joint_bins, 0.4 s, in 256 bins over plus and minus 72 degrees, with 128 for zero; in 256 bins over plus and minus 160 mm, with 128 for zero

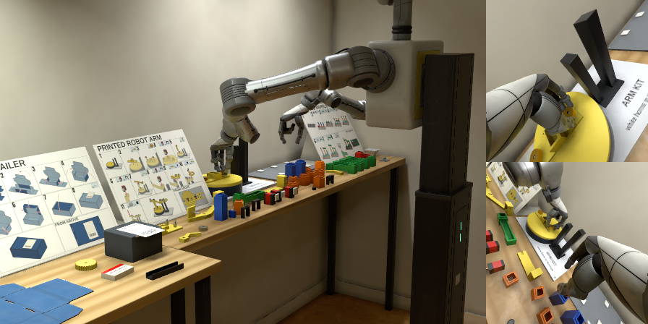R joints 39 42 -54 134 29 -86 54, 528 -85 192, 0 0 -100, 89 45 0, 20, tips 14 25 134, 17 76 135, 7 47 80, -11 43 71. L joints 65 47 -91 97 34 -44 70, 700 129 89, 1 2 -100, -93 37 0, 18, tips 16 -34 133, 25 -67 135, 6 -69 135, -11 -44 64. Torso joints 804. Base. Camera -759 2057 604, 57 -80 -20, -82 -58 0

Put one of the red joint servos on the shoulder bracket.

128 128 128 128 128 128 128 49 128 128 128 128 128 128 128 128 128 128 128 128 147 128 103 121 169 166 75 8 128 128 128 128 128 128 128 128 128 128 127 126 128 128 128 128
